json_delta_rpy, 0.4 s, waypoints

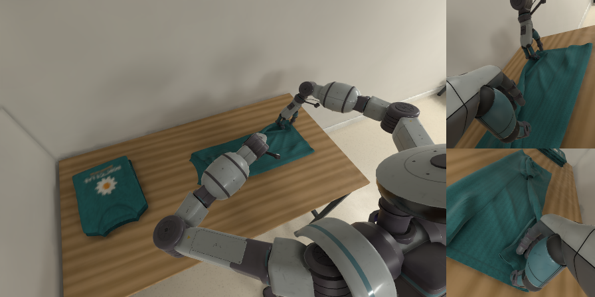R 817 -274 28, 0 -16 -99, 3 99 -16, 36, tips 22 30 153, 30 86 155, 6 86 154. L 636 54 135, 6 -3 -100, -79 61 -7, 36, tips 22 -30 153, 30 -86 155, 6 -86 155. Base. Camera 99 501 1080, 53 -26 -81, -40 -92 3

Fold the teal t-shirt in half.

{"right": {"position": {"x": 0.3, "y": -0.1, "z": -2.0}, "rotation": {"roll": -0.1, "pitch": -0.1, "yaw": 0.0}, "grip": 0.32, "thumb": {"thumb_x": 0.3, "thumb_y": 0.4, "thumb_z": 0.1}, "index": {"index_x": -0.2, "index_y": 2.2, "index_z": 0.5}, "middle": {"middle_x": -0.1, "middle_y": 0.1, "middle_z": 0.1}}, "left": {"position": {"x": -3.2, "y": -83.3, "z": -5.6}, "rotation": {"roll": 0.0, "pitch": 0.7, "yaw": -14.5}, "thumb": {"thumb_x": 0.0, "thumb_y": 0.3, "thumb_z": -0.2}, "index": {"index_x": 0.0, "index_y": 0.1, "index_z": 0.0}, "middle": {"middle_x": -0.5, "middle_y": -0.6, "middle_z": 0.8}}, "base": {"forward": 0.0, "left": -0.2, "turn_left": 0.0}}
